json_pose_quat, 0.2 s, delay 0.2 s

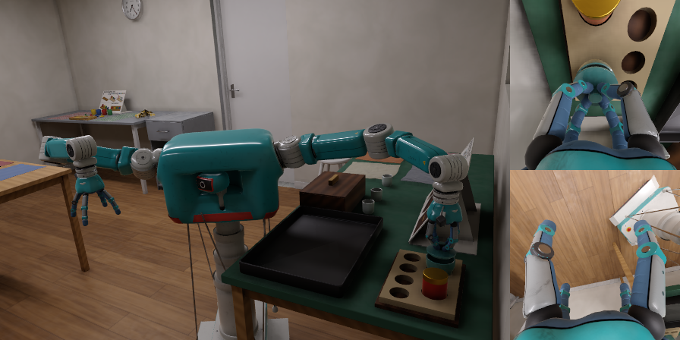R 306 -374 179, 0 0 -100, 0 100 0, 126, tips 0 -73 123, 72 0 123, 0 72 123, -72 0 123. L 486 638 102, 1 -1 -100, 29 -96 1, 13, tips 0 13 122, 13 0 123, 0 -13 123, -13 0 123. Base. Camera 1430 215 635, -95 -6 -29, -4 100 -8
{"right": {"position": [0.306, -0.374, 0.179], "rotation": [0.001, 0.000, -1.000, 0.000], "gripper": 0.126, "thumb": [0.000, -0.073, 0.123], "index": [0.072, 0.000, 0.123], "middle": [0.000, 0.072, 0.123], "ring": [-0.072, 0.000, 0.123]}, "left": {"position": [0.486, 0.638, 0.102], "rotation": [0.006, 0.989, 0.148, 0.005], "gripper": 0.013, "thumb": [0.000, 0.013, 0.122], "index": [0.013, 0.000, 0.123], "middle": [0.000, -0.013, 0.123], "ring": [-0.013, 0.000, 0.123]}, "base": [0.000, 0.000, 0.000]}

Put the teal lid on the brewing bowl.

{"left": {"position": [0.486, 0.637, 0.088], "gripper": 0.000, "thumb": [0.000, -0.001, 0.114], "index": [-0.006, -0.004, 0.112], "middle": [-0.002, 0.004, 0.113], "ring": [0.002, -0.004, 0.115]}}
